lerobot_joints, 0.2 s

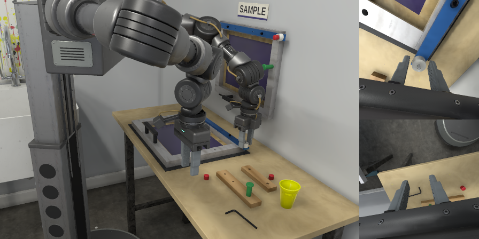R joints 92 53 -113 124 -71 -12 129, 400 -340 169, 0 0 -100, -50 86 0, 40. L joints 78 -7 -128 43 -56 17 -77, 606 73 47, 0 1 -100, 72 70 0, 37. Torso joints 877. Base. Camera 414 -1086 602, -6 93 -37, 100 7 3
{"right_j1.pos": 91.5, "right_j2.pos": 52.8, "right_j3.pos": -113.5, "right_j4.pos": 123.9, "right_j5.pos": -70.9, "right_j6.pos": -11.5, "right_j7.pos": 128.9, "right_grip.pos": 37, "left_j1.pos": 78.4, "left_j2.pos": -7.0, "left_j3.pos": -127.5, "left_j4.pos": 43.1, "left_j5.pos": -56.0, "left_j6.pos": 16.5, "left_j7.pos": -76.8, "left_grip.pos": 34, "t1.pos": 877.4, "forward.pos": 0.0, "left.pos": 0.0, "turn_left.pos": 0.0}

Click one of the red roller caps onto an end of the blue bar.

{"right_j1.pos": 91.5, "right_j2.pos": 52.8, "right_j3.pos": -113.5, "right_j4.pos": 124.0, "right_j5.pos": -70.9, "right_j6.pos": -11.5, "right_j7.pos": 129.0, "right_grip.pos": 37, "left_j1.pos": 79.9, "left_j2.pos": -5.9, "left_j3.pos": -126.4, "left_j4.pos": 46.0, "left_j5.pos": -56.8, "left_j6.pos": 15.5, "left_j7.pos": -76.0, "left_grip.pos": 34, "t1.pos": 877.5, "forward.pos": 0.0, "left.pos": 0.0, "turn_left.pos": 0.0}
